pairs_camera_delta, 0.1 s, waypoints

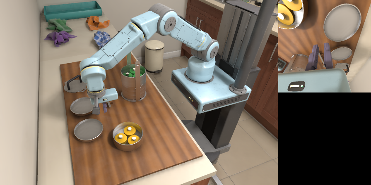R -162 74 855, 1 78 63, -94 22 -26, 16. Base. Camera 1544, 0 -78 -62

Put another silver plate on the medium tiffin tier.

position x=-4 y=+41 z=+24 rotation rx=-0.6 ry=-0.6 rz=+0.8 | base forward=+0 left=-1 turn_left=+0.0
